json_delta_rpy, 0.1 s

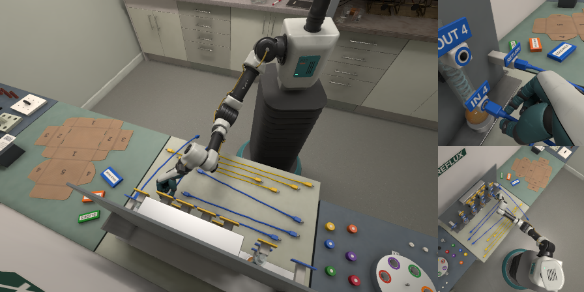R 599 -598 921, 66 -10 -75, -15 -99 0, 0, tips 15 35 124, 16 58 126, 6 43 74, -10 40 66, -21 39 60. Base. Camera 872 -352 1679, -57 -4 -82, -2 100 -4

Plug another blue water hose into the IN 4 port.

{"arm": {"thumb": {"thumb_x": 0.9, "thumb_y": 11.2, "thumb_z": -3.0}, "index": {"index_x": 2.2, "index_y": -10.9, "index_z": -3.9}, "middle": {"middle_x": 0.1, "middle_y": 0.0, "middle_z": -2.1}, "ring": {"ring_x": 0.1, "ring_y": 0.0, "ring_z": -2.1}, "little": {"little_x": -0.4, "little_y": 0.9, "little_z": -2.0}}}
